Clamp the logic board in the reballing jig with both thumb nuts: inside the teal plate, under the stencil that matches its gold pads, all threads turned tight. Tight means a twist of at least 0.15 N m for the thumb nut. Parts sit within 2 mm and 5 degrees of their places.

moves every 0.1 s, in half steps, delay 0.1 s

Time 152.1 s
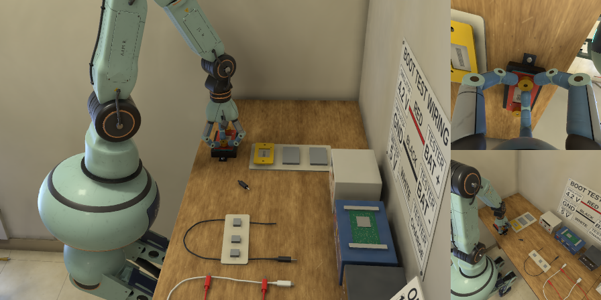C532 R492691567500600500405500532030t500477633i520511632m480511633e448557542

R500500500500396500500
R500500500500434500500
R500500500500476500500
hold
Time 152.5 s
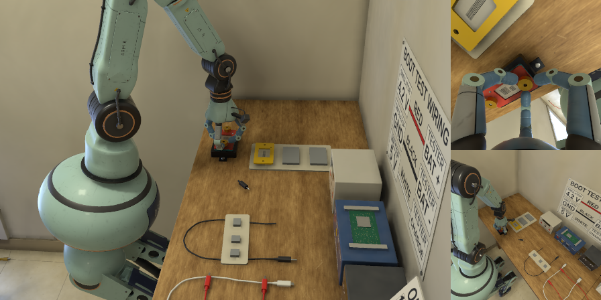C532 R492691567500600500404500472030t500477633i520511632m480511633e448557543

hold
R500500500500502500500t500505500i495497500m505497500
R500500500500504500500i492495500
R500500500500506500500t500505500i496498500
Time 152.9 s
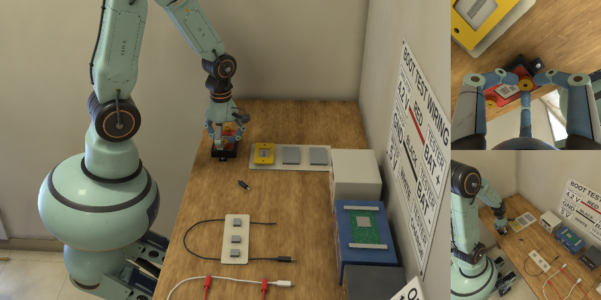C532 R492691567500600500404500472026t500480633i518510632m482510633e448557543

R500500500500510500500t500499500i496498500m501500500
R499500498500520500500t500500499i498499499m503498498
R499500498500538500500t500503497i495497496m506496495
R500502500500570500500t500507496i492496494m510494493
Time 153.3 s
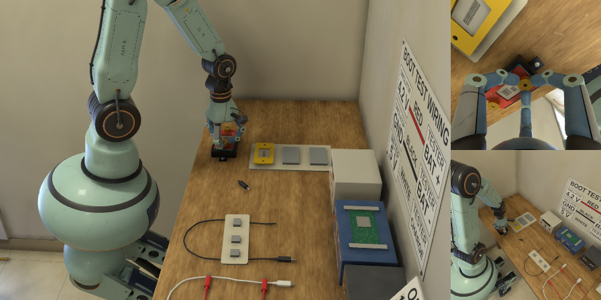C532 R492691567500600500401500484021t500480633i514508633m483510633e448557542

R501502502500598500500
R501500502500610500500m508494495
R500500500502612499500i492496495
R502500499502614499500
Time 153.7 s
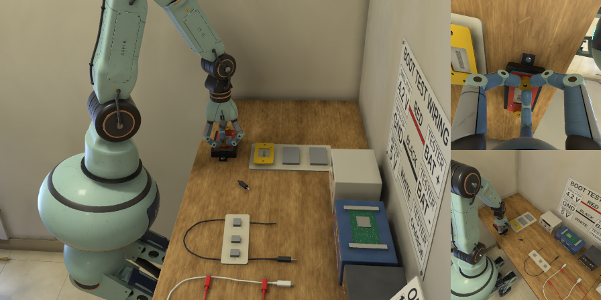C532 R492691567500600500417500555019t500482632i514507632m485510632e448557543

R502500499501612502500m508493495
R502500499501612502500
R502500499502612499500
R502502499502612499500
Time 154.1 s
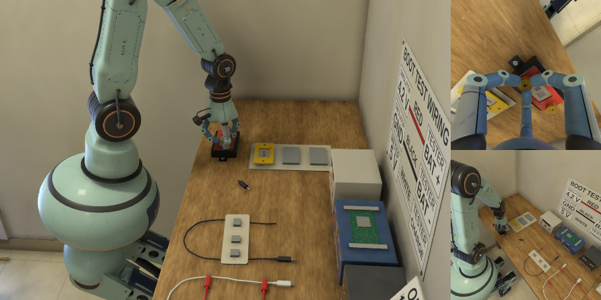C532 R492691567500600500488500599019t500483632i514508632m485510632e448557543

R503502498501612502500
R502500496501614502500
R502500496502614499500i490497494m506492495
R501502497502612499500
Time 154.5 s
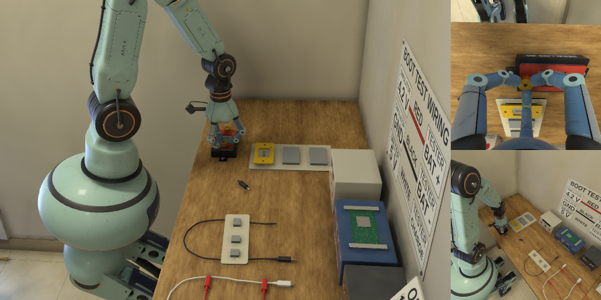C532 R492691567500600500567500574019t500483632i515507632m486510632e448557543

R501502497501614502500
R500502496501614502500
R500502496503612501500
R500502496502612499500
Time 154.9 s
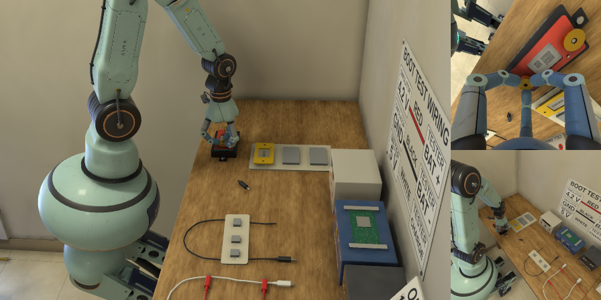C532 R492691567500600500600500497019t500482632i515507632m486510632e448557543

R500502496500614500500
R498502497501614502500
R498502497501612502500
R498502497500614500500
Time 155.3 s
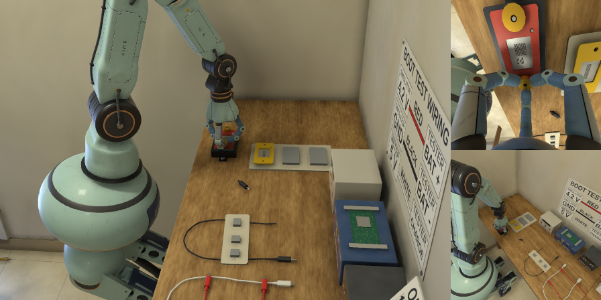C532 R492691567500600500563500422019t500482632i515507632m485509632e449557543

R498502497500614500500
R496502498502612499500
R497502499502614499500
R497502499501612502500
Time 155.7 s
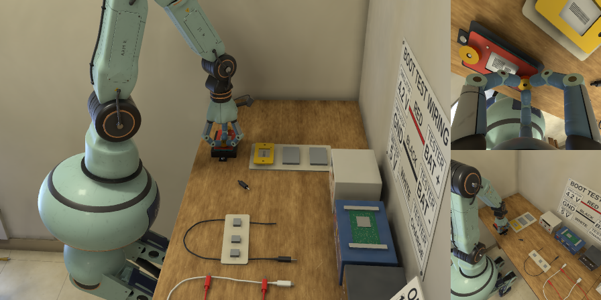C532 R492691567500600500481500402019t500482632i515507632m485509632e448557543

R497502499501604502500i489498494m506492496
R499502498500566500500
hold
R498502501500504500500
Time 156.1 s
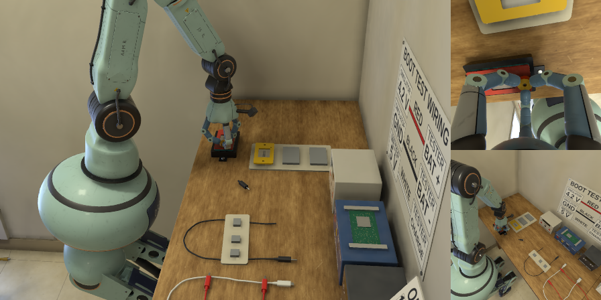C532 R492691567500600500428500430019t500481632i514507632m484508632e448557542

hold
hold
R498502501498496501500t500504498i493498496m505495497
R498502501498492501500t500501499i497499499m502498499
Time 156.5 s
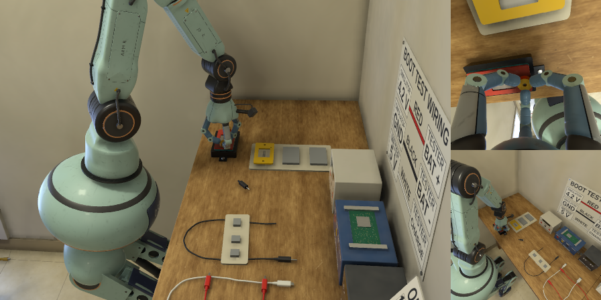C532 R492691567500600501428500431019t500481632i514507632m484508632e448557542

R498502501500482500500t500499500i501500500m499501500
R498502501499466498500t500497500i503502500m497502500
R498502501499432498500t500496500i504502500m496502500
R500502500500402500500m497502500
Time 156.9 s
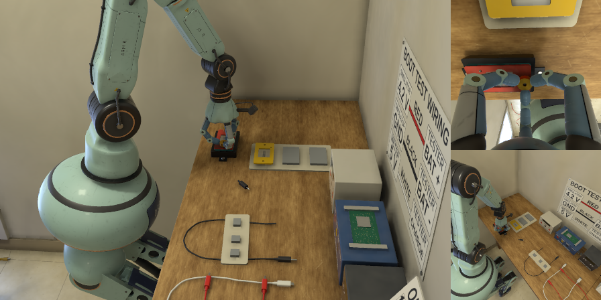C532 R492691567500600500443500417022t500479632i515508632m483509632e448557543

R502500499500390500500i502501500
R500500500500386500500i502502500
R500500500497386499500i502502500m500501500
R500500500497386499500
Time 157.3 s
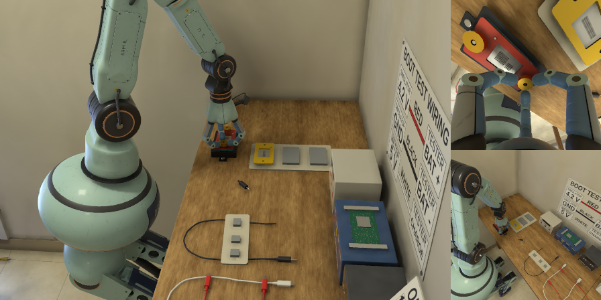C532 R492692567500600500524500403028t500477632i518510632m480510632e448557543

R500500500500386500500
R500500500500386500500
R500500500500388500500
R500500500498388501500
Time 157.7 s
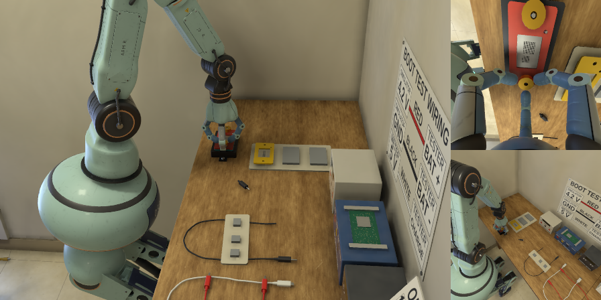C532 R492692567500600500590500457029t500477632i519511632m481511632e448557543

R500500500498388501500
R500500500500386500500
R500500500500388500500
R500500500499386498500
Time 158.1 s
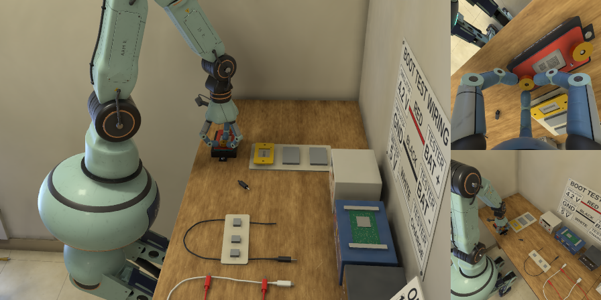C532 R492691567500600500592500540029t500477632i519511632m481511632e448557543

R500500500499384498500
R500500500498386501500
R500500500498388501500
R500500500499386498500
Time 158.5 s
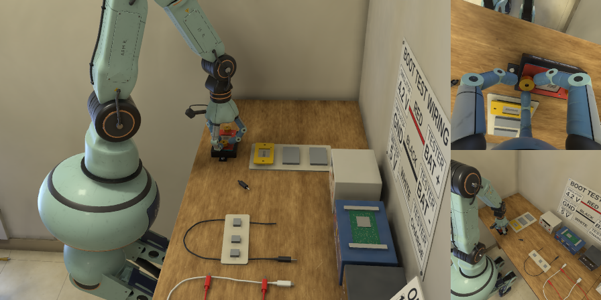C532 R492691567500600500528500596029t500477632i519511632m481511632e449557543

R500500500499386498500
R500500500500386500500
R500500500498386501500
R500500500497386499500
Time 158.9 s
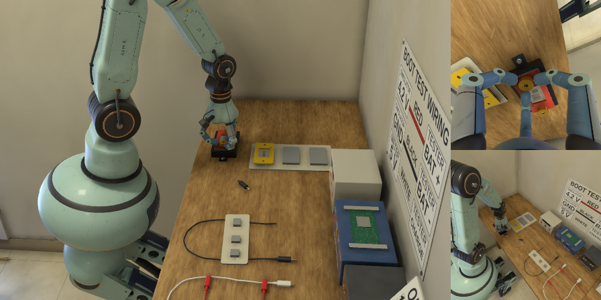C532 R492691567500600500445499583029t500477632i519511632m481511632e448557543

R500500500499386498500
R500500500500386500500
R500500500500386500500
R500500500500394500500
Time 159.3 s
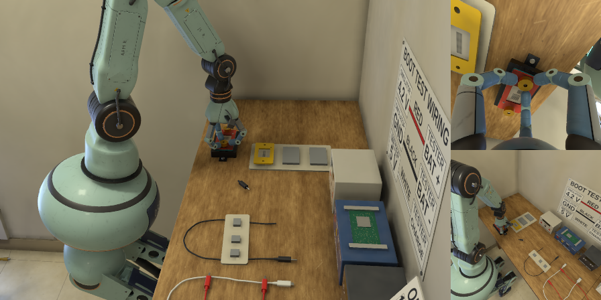C532 R492691567500600500401500511029t500477632i519511632m481511632e449557543

R500500500499436498500
R500500500499478498500
hold
hold
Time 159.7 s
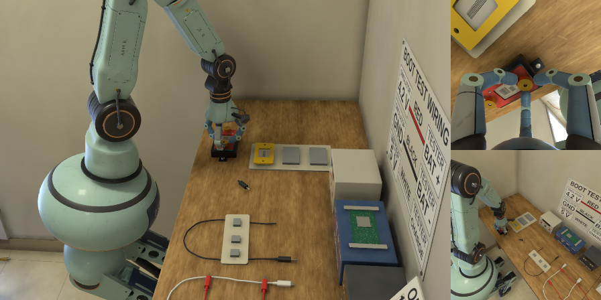C532 R492691567500600500404500471029t500477632i519511632m481511632e448557543

Rt500505500i496498500m504498500
R500500500500502500500
R500500500501506502500t500505500m504498500
R500500500501510502500t500501500i496498500m500501500
R500500500500520500500t500498500i496498500m499500500
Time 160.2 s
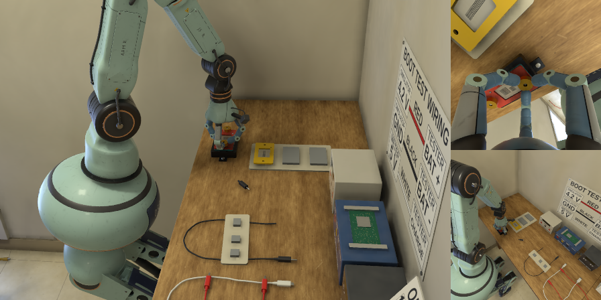C532 R492691567500600500403500474022t500481632i516509632m483510633e448557543

R500500500500538500500i496498500
R499500498500570500500t500501499i499499498m503498498
R500502500500598500500t500504498i496498496m506496496
R501502502500608500500t500507497i493497495m509495495
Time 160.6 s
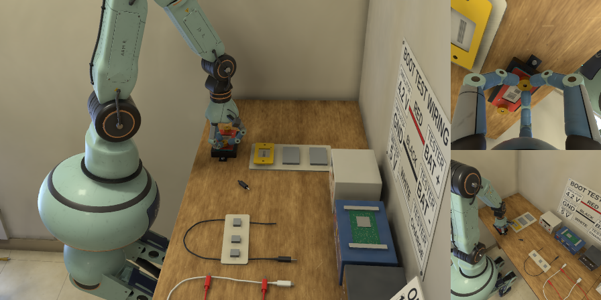C532 R492691566500600500401500515021t500480632i514507632m483510632e448557542

R501500502500612500500t500506497i492497495m509494495
R503500501502612499500
R502500499503614501500
R502500499501614502500i491496495
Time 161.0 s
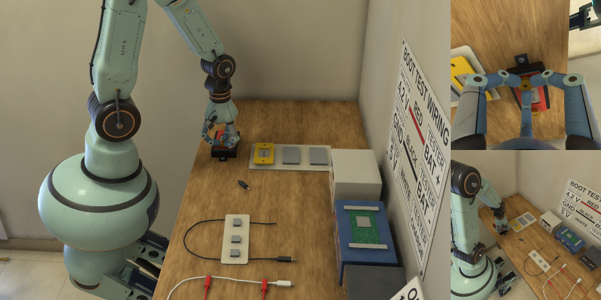C532 R492692567500600500447500584019t500483631i515507632m484510632e448557543

R502500499500612500500m509494494
R502500499500612500500
R503500498503612501500
R503500498503614501500
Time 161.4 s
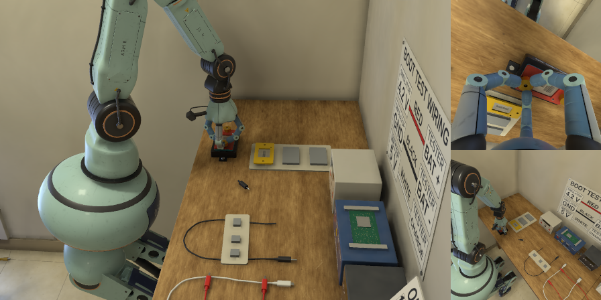C532 R491692567500600500529500596019t500483631i515507632m485511632e448557543

R502500496500614500500i491497494m508493494
R502500496500612500500i490497494
R501500497501612502500t500503498
R501500497503614501500i489497494
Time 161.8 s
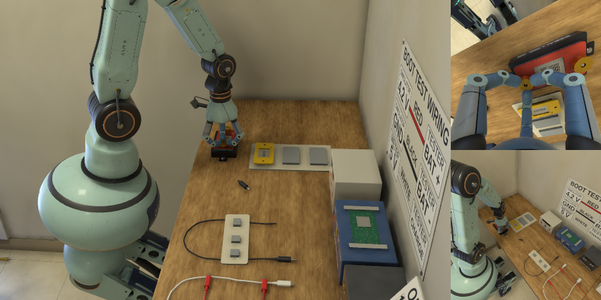C532 R492692567500600500592500540019t500483631i516507632m486511632e449557543

R500500496500612500500
R500500496500610500500
R500500496500612500500
R498500497503614501500
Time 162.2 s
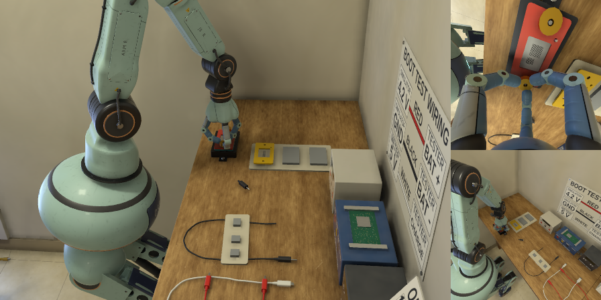C532 R492692567500600500590500456019t500482631i516506632m486510632e449557543

R498500497503612501500
R498500497500614500500
R498502497500614500500i489499494m507494495
R496502498500610500500
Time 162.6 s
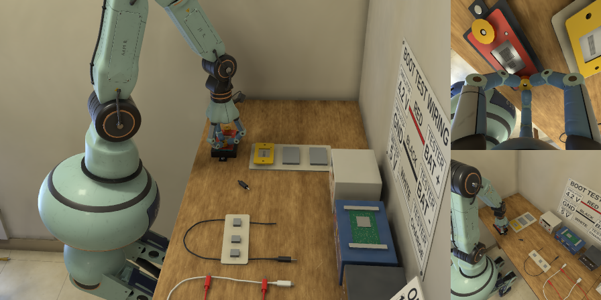C532 R492692567500600500525500403019t500482631i515506632m485510632e449557543

R497500499500612500500
R497500499501614502500
R497502499501606502500
R497502499500564500500
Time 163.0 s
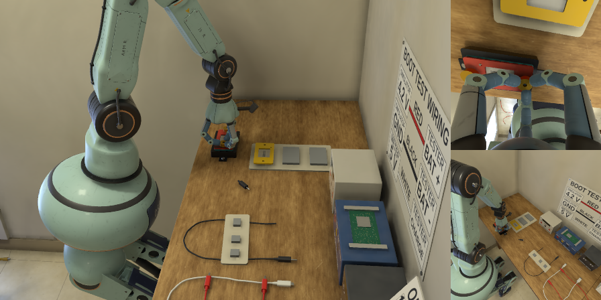C532 R492692567500600500444500417019t500482631i515507632m485509632e449557543

hold
hold
R498500501500500500500
hold
